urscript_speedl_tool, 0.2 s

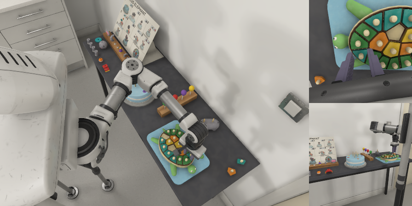R 162 959 366, 0 100 -1, -71 0 71, 29. Base. Camera 1828, 0 83 56, 100 0 0

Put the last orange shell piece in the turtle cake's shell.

speedl(in_tool([-0.138, -0.251, 0.037, -0.01, 0.02, -0.68]), a=5)
rq_move(188)
set_base([0.000, 0.000, 0.00])
